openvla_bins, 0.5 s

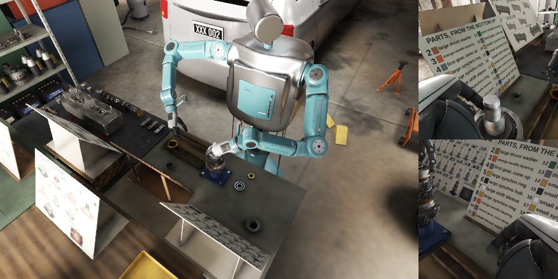R -143 -28 1355, 50 70 51, -35 70 -62, 40, tips 15 9 124, 15 85 126, 6 43 74. L 31 55 1178, -20 20 96, 91 -33 26, 45, tips 16 -7 125, 15 -89 126, 6 -45 63. Base. Camera 1105, -4 -67 -74

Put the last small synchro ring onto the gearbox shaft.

128 128 128 128 128 128 105 128 128 128 128 128 128 128 128 128 128 128 128 128 128 128 151 128 141 128 128 117 128 128 130 134 128 128 128
